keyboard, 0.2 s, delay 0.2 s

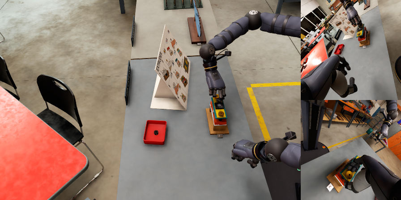R 256 959 987, 0 100 0, 31 0 -95, 35, tips 15 21 125, 24 72 126, 6 72 125, -10 40 66, -22 39 59. L 287 923 595, 0 100 0, 57 0 -82, 13, tips 17 -27 106, 17 -68 108, 7 -43 74, -10 -40 66, -21 -39 59. Base. Camera 1923, -5 70 71, 100 7 0

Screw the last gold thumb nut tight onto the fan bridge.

-
